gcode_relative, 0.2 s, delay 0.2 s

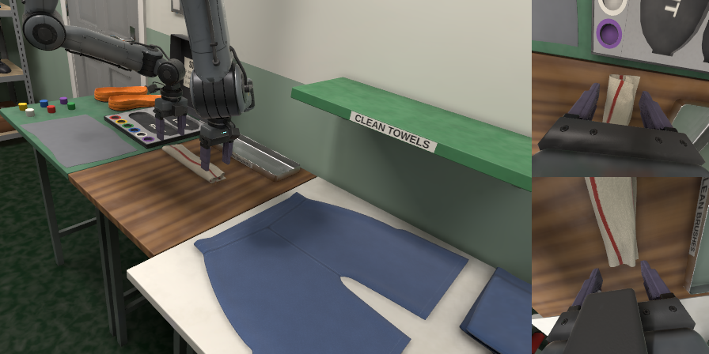R 305 -70 885, -1 0 -100, 100 -3 -1, 70. L 313 173 886, -1 1 -100, 100 -3 -1, 70. Base. Camera -375 -827 1426, 67 55 -49, 68 -72 12

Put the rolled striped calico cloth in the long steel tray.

G4 P0
